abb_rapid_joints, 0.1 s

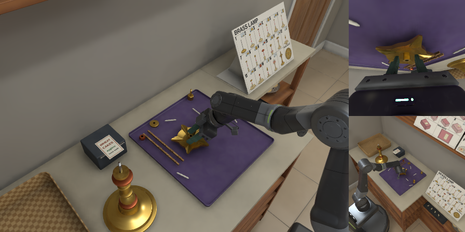R joints 12 30 82 38 45 -66, 627 -74 33, 52 33 -79, -54 84 0, 42. Torso joints 234. Base. Camera 265 489 835, 43 -54 -72, -78 -63 1
MoveAbsJ [11.9,30.1,82.4,37.6,44.9,-66.2], vmax, fine, tool0;
g_MoveTo 42.2;
Set_torso [233.6];
Set_base [0.0,0.0,0.0];

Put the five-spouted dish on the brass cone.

MoveAbsJ [11.8,30.1,82.4,37.5,44.8,-66.1], vmax, fine, tool0;
g_MoveTo 2.2;
